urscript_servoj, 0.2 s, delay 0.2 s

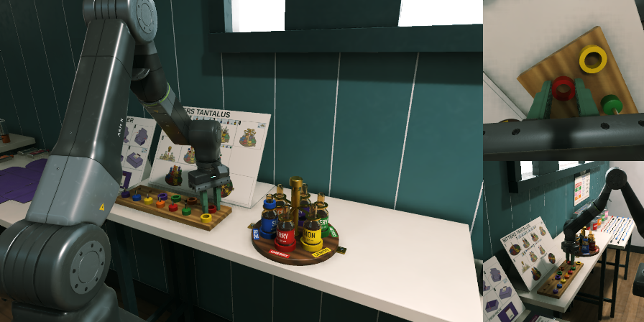R joints -16 45 89 0 46 132, 554 74 29, 0 0 -100, -90 44 0, 29. Torso joints 476. Base. Camera -147 -441 494, 81 47 -35, 49 -87 -2
servoj([-0.2785, 0.7795, 1.5514, 0.0008, 0.8083, 2.3046])
rq_move(188)
set_torso([0.476])
set_base([0.000, 0.000, 0.0000])

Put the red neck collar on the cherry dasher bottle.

servoj([-0.2747, 0.7555, 1.5501, 0.0007, 0.8344, 2.3010])
rq_move(255)
